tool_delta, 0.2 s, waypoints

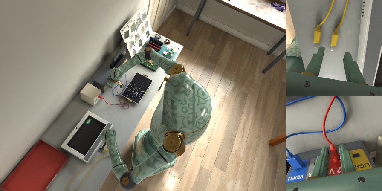R -36 1474 920, -18 98 10, -47 0 -88, 21. L -15 1465 430, 0 100 0, -72 0 69, 39. Base. Camera 1525, 13 86 50, 99 -15 0

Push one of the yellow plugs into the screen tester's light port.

R501500487 L500500500 B500500500
